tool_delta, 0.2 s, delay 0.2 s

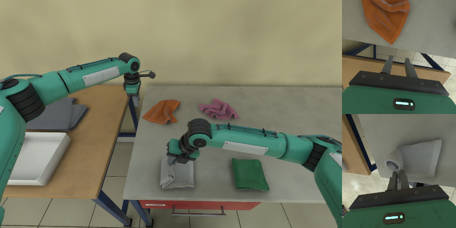R 4 575 289, -41 91 0, 91 41 1, 10. L -172 514 587, 1 100 0, -1 0 -100, 34. Base. Head 0 46. Camera 1484, 0 72 69, 100 0 0

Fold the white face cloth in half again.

R499533503518500500495 L500500500 B500500500
